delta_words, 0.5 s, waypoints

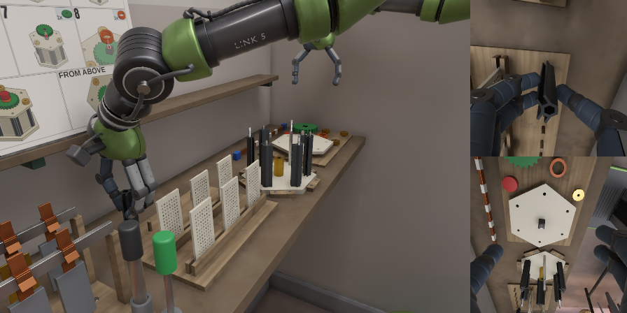R 232 148 981, -7 98 -20, 94 0 -33, 100, tips 0 -59 145, 12 58 147, -12 57 146. L -182 264 470, -2 100 2, -87 -3 49, 14, tips 0 15 145, 12 -17 146, -12 -16 147. Base. Camera 351, -1 36 93, 100 3 0

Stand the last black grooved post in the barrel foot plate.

R right 0 open 1t500501500i500501500m500501500 L up 21 close 14t500495499i500505498m500506499 B500500500
